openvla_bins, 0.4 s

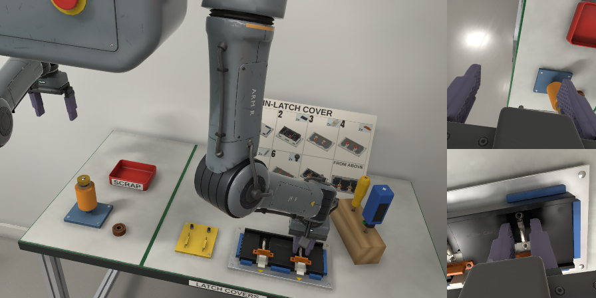R 212 267 1019, -6 77 64, 98 16 -11, 22. L -486 -105 1096, -2 83 55, 98 13 -15, 94. Base. Camera 1614, 8 -82 -56

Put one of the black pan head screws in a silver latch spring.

120 113 121 127 128 128 61 128 128 128 128 128 128 255 128 128 128
